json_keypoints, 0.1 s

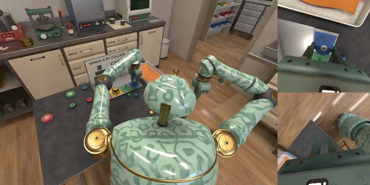R 442 -254 130, 0 0 -100, -100 0 0, 22. L 681 103 48, 0 1 -100, -85 -53 0, 55. Base. Camera -129 101 691, 73 -3 -68, -2 -100 2
{"right": {"points": [441.6, -254.0, 249.8, 463.2, -254.0, 129.9, 421.0, -253.9, 129.7]}, "left": {"points": [680.8, 101.4, 167.6, 648.9, 82.8, 47.4, 712.1, 122.5, 47.7]}, "base": [0.0, 0.0, 0.000]}

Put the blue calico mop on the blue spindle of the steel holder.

{"right": {"points": [441.8, -253.9, 249.7, 463.3, -254.0, 129.7, 421.2, -253.9, 129.6]}, "left": {"points": [680.6, 102.1, 161.8, 650.9, 84.6, 41.7, 709.9, 121.7, 41.9]}, "base": [0.1, 0.2, 0.000]}
